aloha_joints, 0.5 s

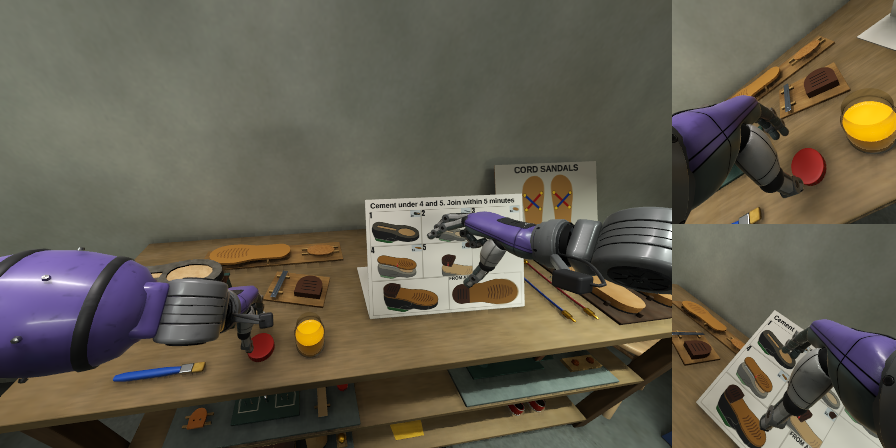R joints 52 97 -28 130 58 -25 44, 489 -270 230, 37 22 -90, 87 26 42, 90, tips 15 -6 124, 24 100 126, 6 99 125, -10 40 66. L joints 127 45 -119 125 41 -67 96, 488 127 77, 0 1 -100, -100 0 0, 64, tips 15 -8 124, 24 -85 125, 6 -89 126, -10 -40 66. Torso joints 403. Base. Camera 185 -11 505, 85 -10 -52, -12 -99 0
[2.212, 0.790, -2.078, 2.179, 0.718, -1.164, 1.676, 0.66, 0.015, -0.008, 0.124, 0.024, -0.085, 0.125, 0.006, -0.089, 0.126, -0.010, -0.040, 0.066, 0.911, 1.688, -0.494, 2.275, 1.019, -0.437, 0.770, 0.94, 0.015, -0.006, 0.124, 0.024, 0.100, 0.126, 0.006, 0.099, 0.125, -0.010, 0.040, 0.066, 0.403, 0.000, 0.000, 0.000]

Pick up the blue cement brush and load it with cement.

[2.455, 1.075, -2.041, 2.224, 1.007, -1.130, 1.309, 0.40, 0.015, -0.021, 0.124, 0.024, -0.072, 0.125, 0.006, -0.072, 0.126, -0.010, -0.040, 0.066, 0.914, 1.685, -0.496, 2.276, 1.019, -0.441, 0.769, 0.94, 0.015, -0.006, 0.124, 0.024, 0.100, 0.125, 0.006, 0.099, 0.125, -0.010, 0.041, 0.065, 0.403, 0.000, 0.000, 0.000]
